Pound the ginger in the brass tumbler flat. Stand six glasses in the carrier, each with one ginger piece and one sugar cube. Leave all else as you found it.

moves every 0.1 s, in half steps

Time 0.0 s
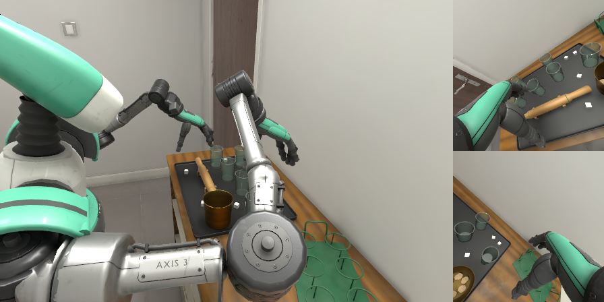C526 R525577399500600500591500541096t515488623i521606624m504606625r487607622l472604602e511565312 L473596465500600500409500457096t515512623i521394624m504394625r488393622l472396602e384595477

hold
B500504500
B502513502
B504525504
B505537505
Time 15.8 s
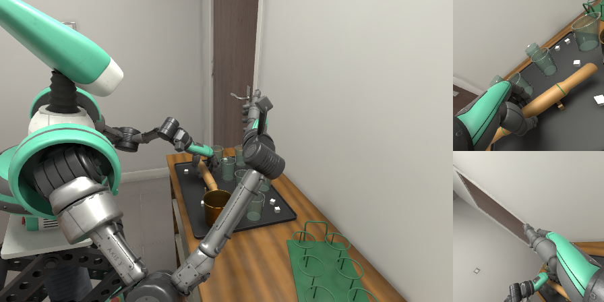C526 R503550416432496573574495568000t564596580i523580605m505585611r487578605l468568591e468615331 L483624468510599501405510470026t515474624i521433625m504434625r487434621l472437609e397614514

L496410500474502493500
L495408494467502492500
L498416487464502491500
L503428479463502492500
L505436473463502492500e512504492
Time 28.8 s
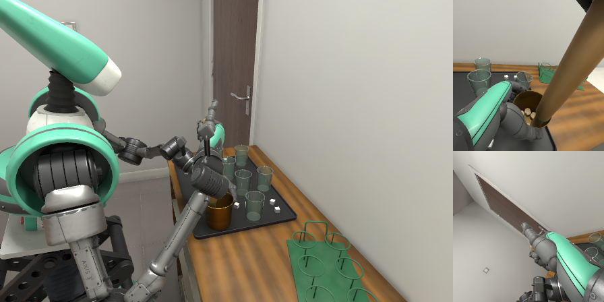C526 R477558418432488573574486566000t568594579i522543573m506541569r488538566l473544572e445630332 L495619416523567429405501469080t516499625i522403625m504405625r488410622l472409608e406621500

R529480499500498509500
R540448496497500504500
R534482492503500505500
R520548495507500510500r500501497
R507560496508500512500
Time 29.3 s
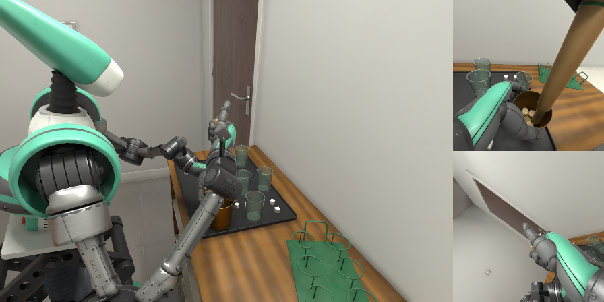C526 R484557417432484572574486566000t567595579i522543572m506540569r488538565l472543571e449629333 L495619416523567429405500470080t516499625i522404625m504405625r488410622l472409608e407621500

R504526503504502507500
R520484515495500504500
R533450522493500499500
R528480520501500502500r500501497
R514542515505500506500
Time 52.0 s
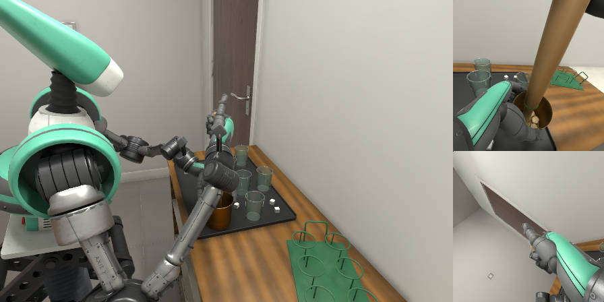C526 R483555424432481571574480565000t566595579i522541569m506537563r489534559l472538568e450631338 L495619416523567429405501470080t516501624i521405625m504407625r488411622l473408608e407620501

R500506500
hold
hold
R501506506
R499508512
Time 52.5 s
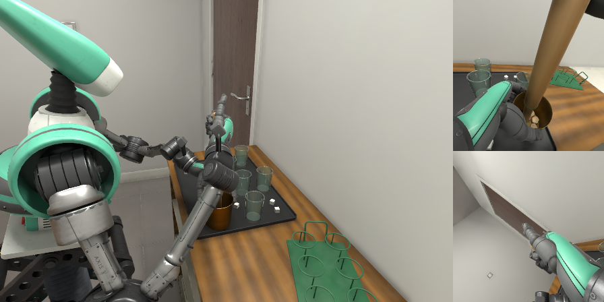C526 R483555425432483571573480565000t566595579i522541569m506537563r489534559l472538568e451631338 L495619416523567429405501470080t516501624i521405625m504406625r488411622l473408608e407620501

R499508516
R502508517
R502506517
R501504515
R502490508
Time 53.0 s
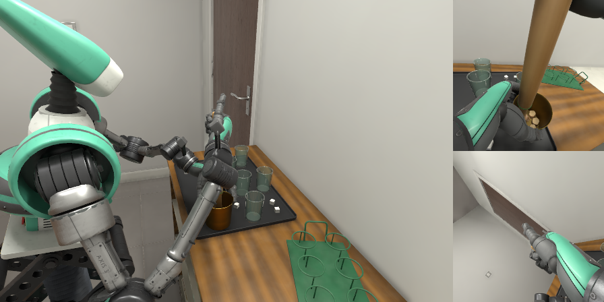C526 R482556429432484571573481565000t566595579i522541569m506537563r489534559l472538568e452630339 L495619416523567429405501470080t516501624i521405625m504406625r488411622l473408608e407620501

R503468496i500500497
R508444480r499501496
R516426465
R519414462
R517416467
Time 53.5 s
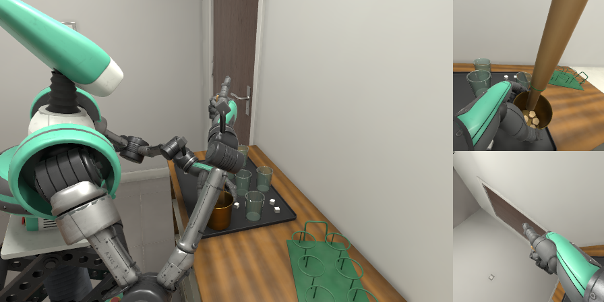C526 R485541423432482571574481565000t566595579i522541569m506537563r489534558l472538568e462623337 L495619416523567429405501470080t516501624i521405625m504406625r488411622l473408608e407620501

R509446482
R504480494
hold
hold
R504536500
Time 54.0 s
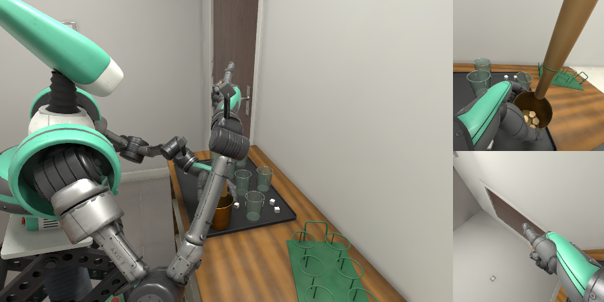C526 R487534421432482571574481565000t566595579i522541569m506537563r489534558l472538568e467619337 L495619416523567429405501470080t516501624i521405625m504406625r488411622l473408608e407620501

R511570499
R510584497
R504578498498498496500
R500576500502498499500
R501570502504500505500
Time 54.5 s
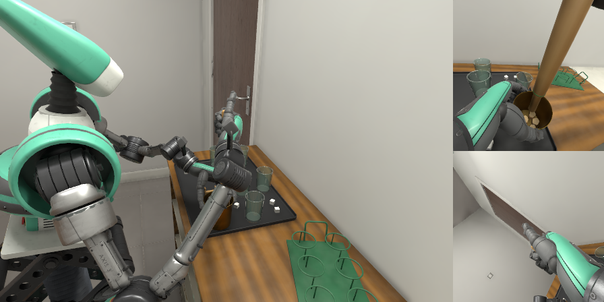C526 R489554420432482571573480565000t566595579i522541569m506537563r489534558l472538568e453630339 L495619416523567429405501470080t516501624i521405625m504406625r488411622l473408608e407620501

R498548501505500506500
R499530503504500507500
hold
R511526504504498513500r500502497 Lt501464498i499526500m501511499r500504500
R511526504
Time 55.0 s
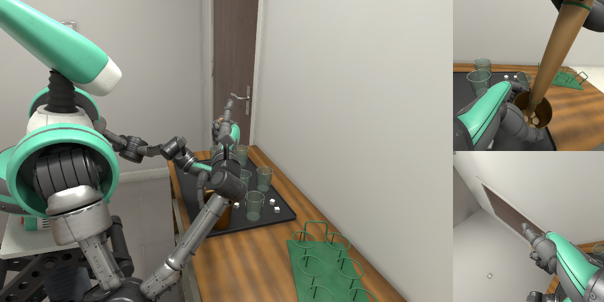C526 R487558420432482571573479565000t567595579i522541569m506537563r489534558l473538568e449632340 L495619416523567429405501470080t516500624i521405625m504406625r488411622l473408608e407620501

hold
R509518505506500513500r499501497
R504480513499500507500m499502496
R500450522496498500500
R493484521504500503500r500501497
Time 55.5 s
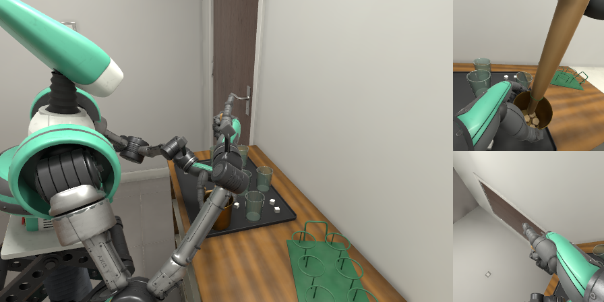C526 R487554423431485571573480566000t566595579i522541569m505537562r488534557l472538568e455629339 L495619416523567429405500470080t516501624i522405625m505407625r488412622l473408608e407620501

R488548517506500508500 Lr500501500
R491560509508500512500
R494526505506500508500r500501497
R496484515500500504500i500500496m500501496 Lr500505500
R492448524496500500500r499501497
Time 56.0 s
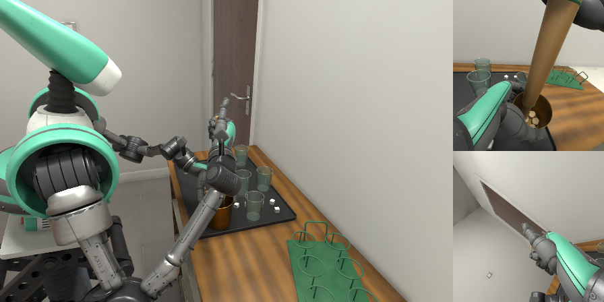C526 R484557426432484571573480565000t567595579i522541569m505537562r489533555l473538568e451631340 L495619416523567429405500470080t515500625i522405625m505406625r488411622l473408608e407620501

R485478523502500504500
R479542517506500508500m500502496r500501497 Lr500501500
R486556509510500511500
R495530503509500509500r500501497
R505528506m499501496 Lt503464497r500505500
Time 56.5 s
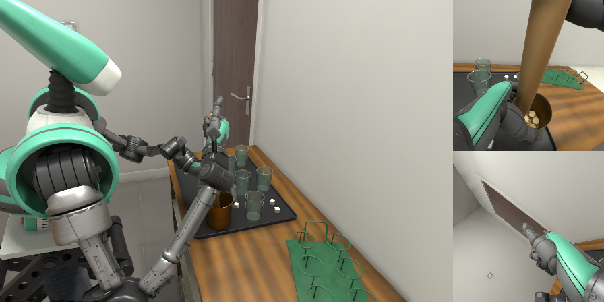C526 R480558429432482571573479565000t567595579i522541569m506537560r489533553l473538568e448633341 L495619416523567429405501469080t515500625i521405625m505406625r487410622l473408608e407619501

hold
Rr499501497
Rm500501496 Lm500511499r500503500
R507518501
R499482494503498505500
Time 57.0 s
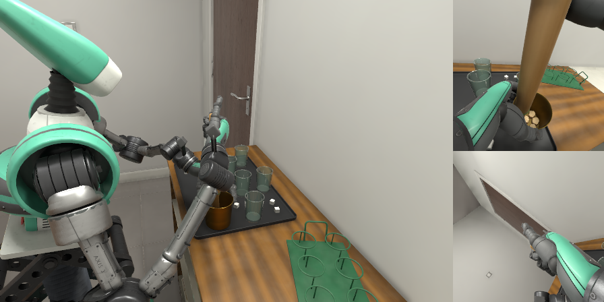C526 R480558429432483571573480565000t567595579i522541569m506536558r488533552l473538568e449632340 L495619416523567429405500470080t515500624i522405625m505406625r487411622l473408608e407620501

R489452486498498496500
R481482480504500500500r500501497
R479546484508500507500 Lr500501500
R487556491510500511500
R496532500509500509500
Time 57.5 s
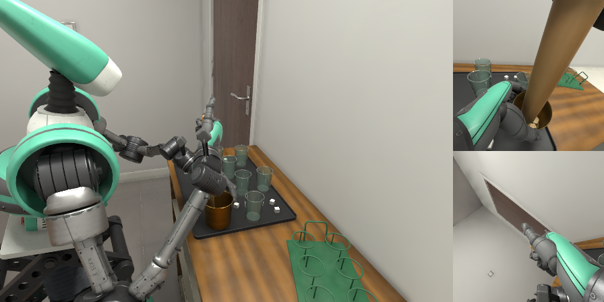C526 R476558425432483571573478565000t567594579i522541569m506536557r488533551l473538568e444634339 L495619416523567429405501470080t515500624i521405625m504406625r487410622l473408608e407620501

Lt503464498r501504500
hold
R511528504505498515500
hold
R512518501507498514500
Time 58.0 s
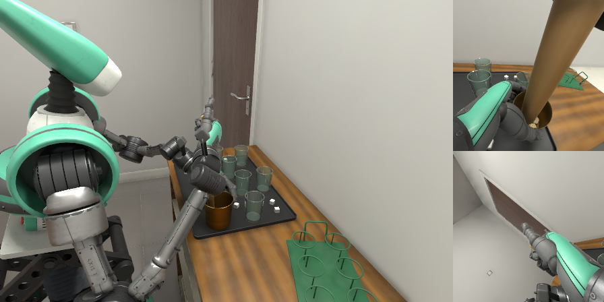C526 R475558426432484571573477565000t568594579i522541569m506536557r489533551l474538568e444633338 L495619416523567429405501470080t515500624i522405625m505406625r488411621l473408608e407620501

R514480489502498508500
R515448477497500504500
R507484472502500504500 Lm499510500r500502500
R498548479508500507500
R497560488510500511500
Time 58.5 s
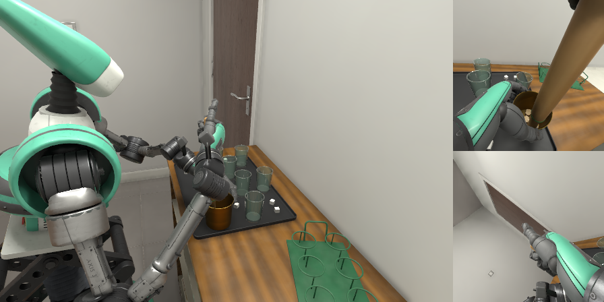C526 R477558420432482571573477564000t567595579i522541569m506536557r488533551l473538568e443634338 L495619416523567429405501470080t516500625i521405625m504406625r488411621l473408608e407620501

R501526497506500508500
R522484496498498505500
R538450486494498501500 Li499527500m500512499r500504500
R533480482502500504500
R517542485508500507500 Lm500510499r500502500
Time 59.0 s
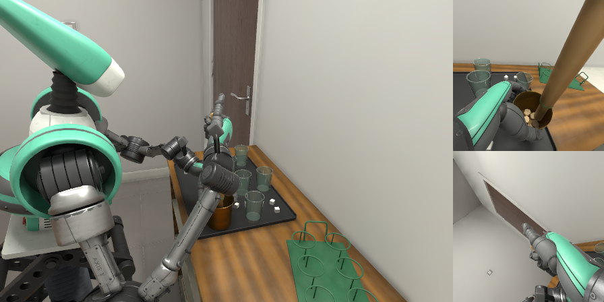C526 R482556417432484571573479565000t567595579i522541569m505536557r488533551l473538568e449631337 L496619416523567429405500470080t516501625i521405625m504406625r487411621l473408608e407620501

R505556493510500511500 Lm500510500r501500500
R500530500506500508500
R507528505503500512500 Lr501503500
Lm500512499r500505500
hold
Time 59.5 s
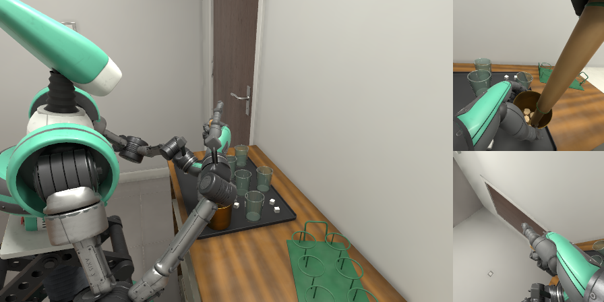C526 R481558417432483571573477564000t568594579i522541569m506536557r489533551l474538568e444633338 L495619416523567429405501469080t516500625i521404625m504406625r488411621l473408608e407620501

Lr500503500
R512516503504498513500
R513460505499498507500 L502500499
R515394508496500502500
R514338515
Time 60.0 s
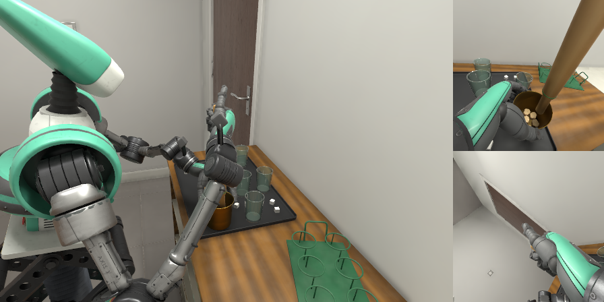C526 R484544418431486571572479566000t567595579i522541569m505536557r488533551l473538568e455628336 L495619416523567429405501470080t516500625i521405625m504406625r487411621l473408608e407620501

R516322523503500505500e637374480 Lt501464498m500510500r500501501
R515352522504502507500e601382480 L500444500
R509420509e547434486 L503324501r501503500
R504476500e510482493 L499332498r501505500
R501496497503502501500e498498496 L496526495
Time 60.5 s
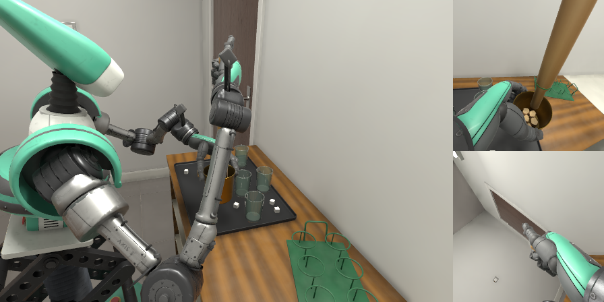C526 R486520421432482571573480565000t567595579i522541569m505536557r488533551l473538568e476607333 L496596415523567429405501470080t516501625i521405625m504406625r488411622l473408608e418610500

R498516501 L497666499r500503500
R497548504 L495634503
R498562501 L496546502
R499552498 L498510501
R499530498 L499504498
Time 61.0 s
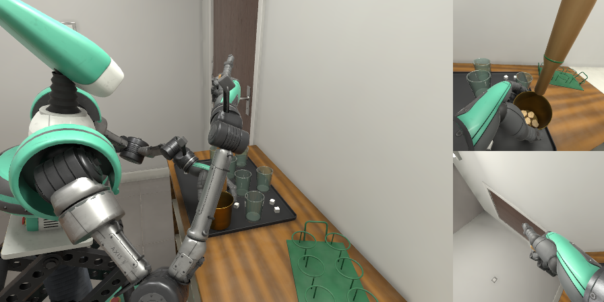C526 R486531421432481571574480565000t566595579i522541569m505536557r488533551l473538568e469615334 L495619416523567429405500470080t515501625i521405625m504406625r487411622l473408608e407620501

hold
R498502501
hold
hold
R506542517497500499500
R513584531
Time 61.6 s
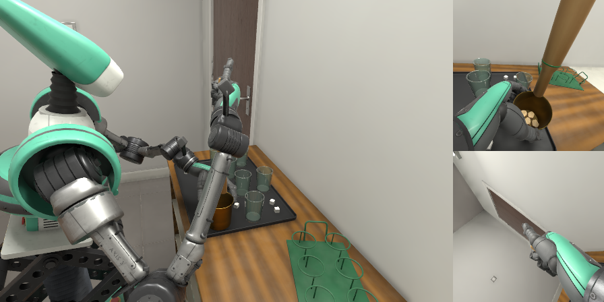C526 R487535422432482571573480565000t566595579i522541569m505536557r488533551l473538568e467618334 L495619415523567429405501470080t515501625i521405625m504406625r487411622l473408608e407620501

R512598530497498499500r500501497
R506588517498500496500
R501584506500500500500
R499578503504500505500
R498552501505500506500
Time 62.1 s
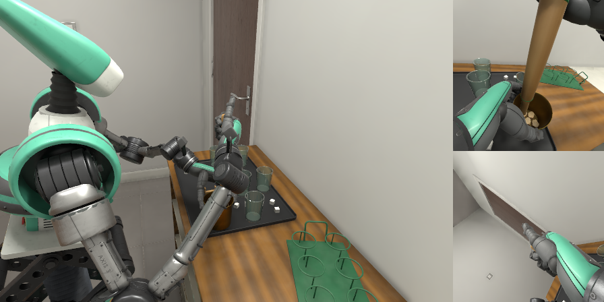C526 R488557426432480571574479564000t567595579i522541569m506536557r488533550l473538568e452630338 L495619415523567429405501470080t515501625i521405625m504406625r487411622l473408608e407620501

R498526505501500506500
R495484512497498504500
R484450517496498500500
R475480512501500502500
R471542510505500506500
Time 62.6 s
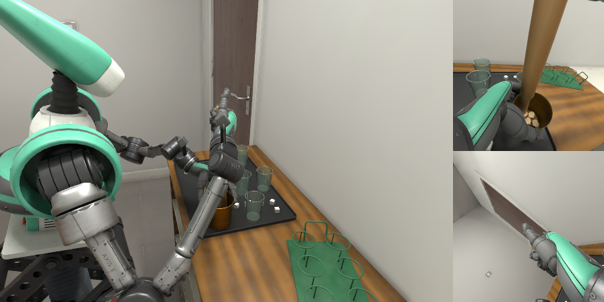C526 R485553429431485571573479566000t567595579i522541569m505536557r488533550l473538568e456627336 L496619416523567429405500470080t516501625i521405625m504406625r488411622l473408608e407620501

R482554504510500511500
R493528504509500509500
hold
R510528506504498513500l499500497
hold
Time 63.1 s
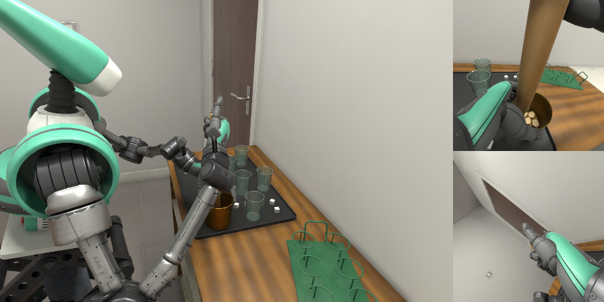C526 R481558429432483571573478565000t568594579i522541569m506536557r489533550l474538568e450630337 L495619416523567429405501470080t516500625i521405625m504406625r488411622l473408608e407620501

hold
R498480487503498505500
R487450473497498499500
R478482468505500502500
R475546477509500509500
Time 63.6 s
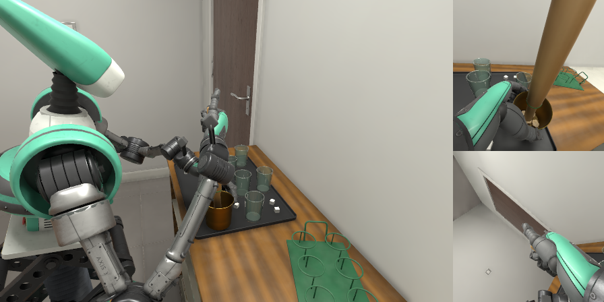C526 R479554425431486571572478566000t567595579i522541569m506536557r488533550l473538568e451629334 L496619416523567429405500470080t516501625i521405625m504406625r488411622l473408608e407620501

R485556487511500513500
R494528496509500509500
hold
R513528505504498513500
hold
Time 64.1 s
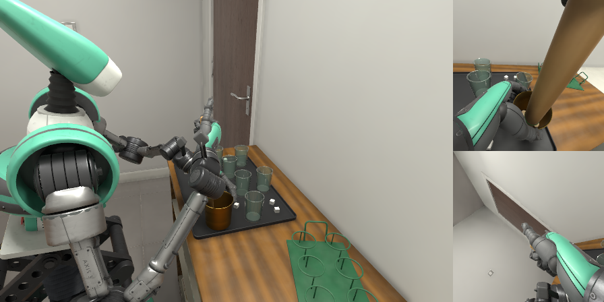C526 R475558423432483571573476564000t568594579i522541569m506536557r489533550l474538568e443632335 L495619416523567429405501469080t516500625i521405625m504406625r488411622l473408608e407620500

hold
R526480503499498507500
R540448505495500503500
R538482501503500505500
R521550501507500510500
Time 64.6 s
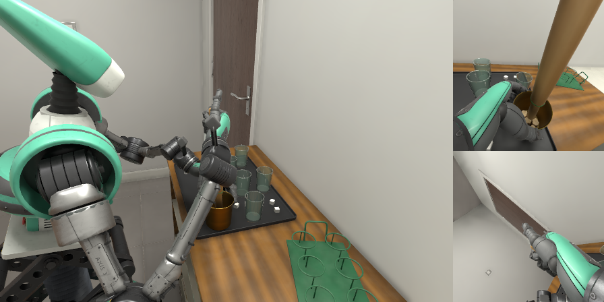C526 R481554424431486571572478566000t567595579i522541569m506536557r488533550l473538568e452629334 L496619416523567429405500470080t516501625i521405625m504406625r488411622l473408608e407620501

R507560501510500511500
R500524500506500508500
R508484489500500504500
R509450473496500500500 Lt501465497m501512499r501504500
R499482467501500502500
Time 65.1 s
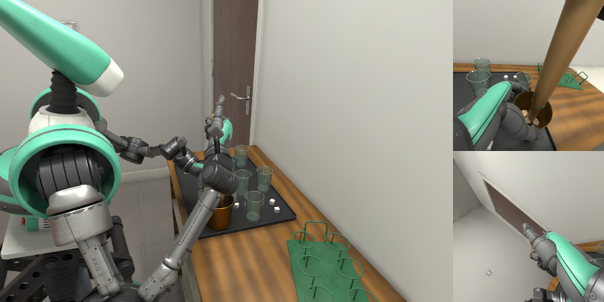C526 R482554421431486571573478565000t567595579i522541569m506536557r488533550l473537568e451629334 L495619416523567429405500470080t516501625i521405625m504406625r488411622l473408608e407620501

R491546473506500508500 Lt500464497m500510499r500502500
R493558486510500511500
R499524498506498508500
R525484510498498505500 Lm500511500r500504500
R545450514496500500500e578462491
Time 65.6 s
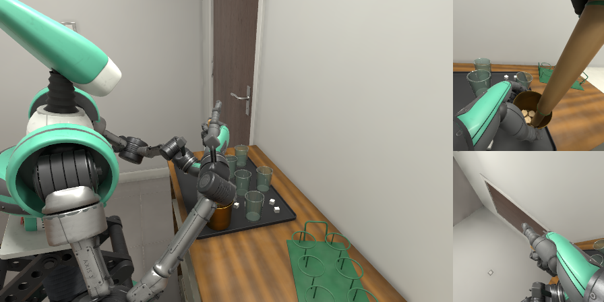C526 R482557418431485571572478565000t567595579i522541569m506536557r489533550l473538568e446631334 L495619415523567429405501469080t515500624i521405625m504406625r488411622l473408608e407620500

R540480509501500502500
R523542506505500506500 Li499525501r500501500
R511556504507502510500
R504528503506502508500
R507528505 Lt501465498i498528500r501505500
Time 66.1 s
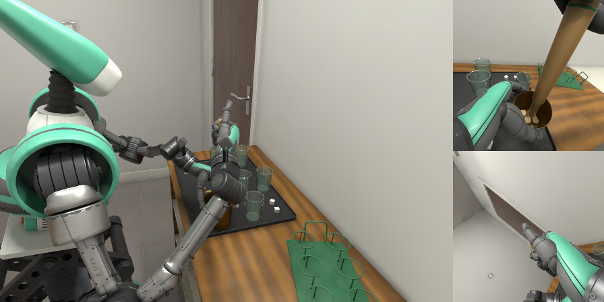C526 R487558419432482571573477564000t568594579i522541569m506536557r489533550l474538568e448631336 L495619415523567430405501469080t515499624i521404625m504405625r487410621l473408608e407620500

hold
hold
hold
R509460505498498505500
R508392507493498499500 L500502500
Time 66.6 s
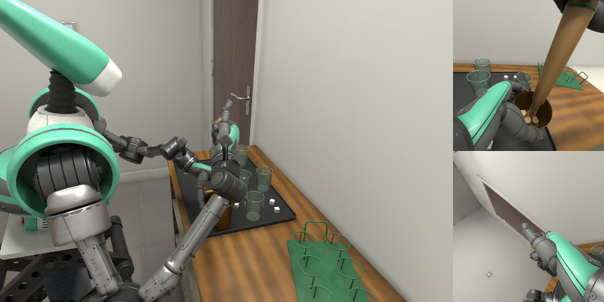C526 R487558419432484571573478565000t568594579i522541569m506536557r489533550l474538568e452629335 L495619415523567429405501470080t515500625i521404625m504405625r488411622l473408608e407620500

R499328507500500500500 L501502502501500502500i499526500r500502500
R491306509504502503500 L498498501
R489352505504502503500 L498410501e541464502
R494430501 L501294502e595412494
R499482498 L499374498e554448496
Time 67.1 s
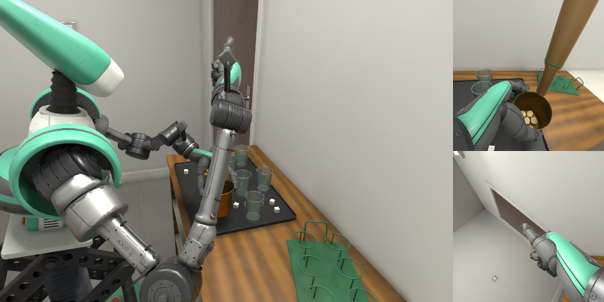C526 R486521422431484571572479566000t567595579i522541568m506536557r488533550l473537568e476607333 L496607416523567429405500469080t513501624i521405625m504406625r487411621l472408608e416612500

Rr500501498 L497590495t504463498e455538504
R498524501 L497676499e419574508
R499556503500500500500 L495604503e451542504
R500562500 L498524501e483510502
R498546496 L499506498e494502501
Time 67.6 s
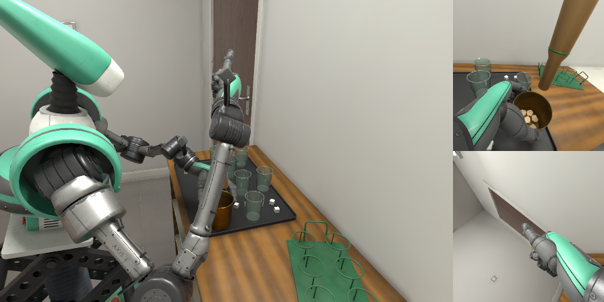C526 R487529421432483571573479565000t567595579i522541568m506536557r488533550l473537568e470614333 L495619416523567429405500470080t514501624i521405625m504406625r487411621l473408608e408620501

R497524499 Le498500501
hold
hold
hold
R485540525500500500500 Lt503463497
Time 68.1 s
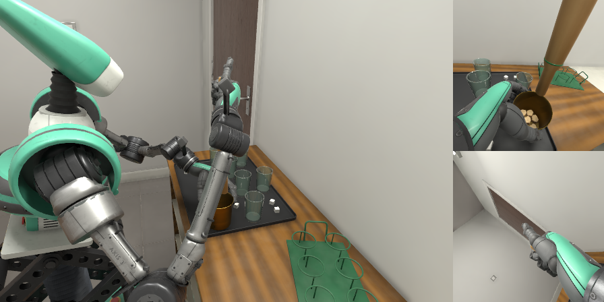C526 R486532421432483571573479565000t567595579i522541568m506536557r488533550l473537568e468616333 L495619416523567429405500470080t515501624i521405625m504406625r488411621l473408608e407620501

R473582549
R474596546
R485590525499500498500
R494586510500500500500
R497578504504500505500
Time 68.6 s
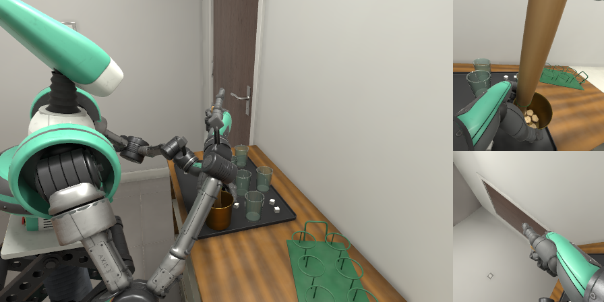C526 R482553429432483571573479565000t567595579i522541568m506536557r488533550l473537568e453629336 L495619416523567430405501470080t516501624i521405625m504406625r488411621l473408608e407620501

R498552501505500506500
R499526503504498507500
R505484497501498506500e510494493
R506446484499498503500e539474483 Lt503465498r500504500
R491444455503500501500
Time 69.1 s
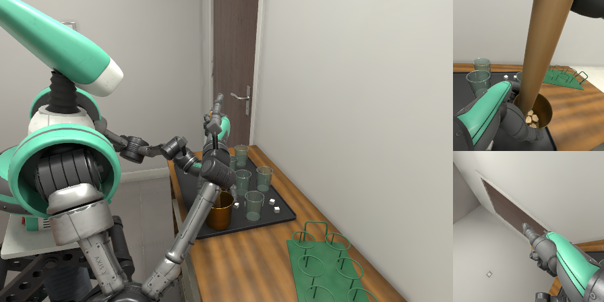C526 R481554428431484571573479565000t567595579i522541569m506536557r488533550l473537568e453627334 L495619416523567429405500470080t516501624i521405625m504406625r488411621l473408608e407620501

R477484435500500500500 Lr500501501
R482538453502500504500 Lr500499500
R491568482505500506500 Lr500502500
R498556501509498509500 Lr500505500
R503526505504498507500 Lr500503500
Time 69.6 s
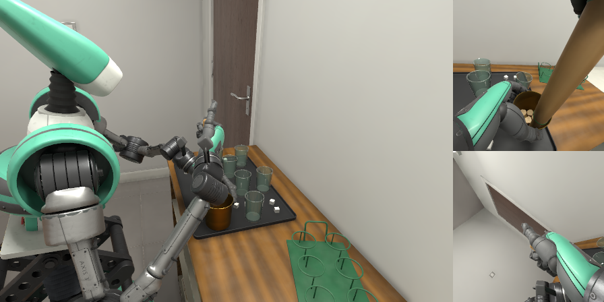C526 R477558419432481571573477564000t568594579i522541569m506536557r489533550l474538568e441632333 L495619415523567430405501470080t516501624i521405625m504406625r488411622l473408608e407620501

R520484515498498505500
R533448522496500500500
R528482520501500502500 Lr500501500
R512548516506500508500
R503560510510500511500
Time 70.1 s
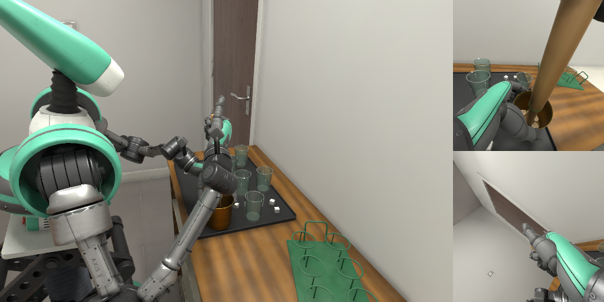C526 R482558423432481571573479565000t567595579i522541569m506536557r488533550l473537568e447631334 L495619416523567430405501470080t516501624i521405625m504406625r488411622l473408608e407620501

R503524505506500508500
R525484515498500505500 Lt501464497r500503500
R542450522494500501500 Li499527500r500505500
R534482519501500502500 Lm500511499r500503500
R519546515506500508500 Lr500501500
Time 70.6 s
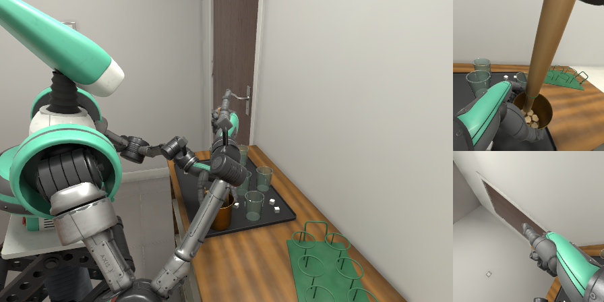C526 R487554427431484571572478566000t567595579i522541569m506536557r488533550l473537568e456627336 L496619416523567429405500470080t516501624i521405625m504406625r487412621l473408608e407620501

R506558508510500511500 Li499525500r500499500
R503524501506502508500 Lr500501500
R514484491498500505500 Li498527500r500505500
R519450480496500500500
R513482472503500501500 Lr500503501
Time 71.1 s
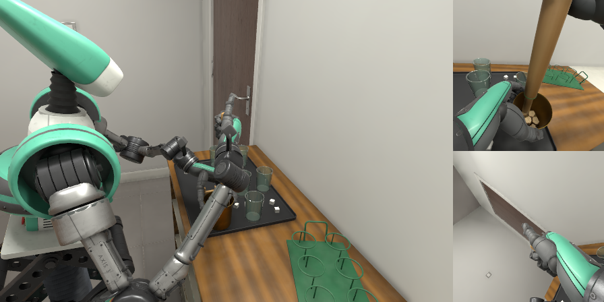C526 R489554425431484571573479565000t567595579i522541569m506536557r488533550l473537568e456627336 L496619416522567429405500470080t516500624i521405625m504406625r487411621l473408608e407620501

R500546478507500505500 Lr500500501
R498560487509500509500 Lr501502500
R498526496506500508500 Lr501505500
R498484492497498504500 L500502500
R490450480493498499500
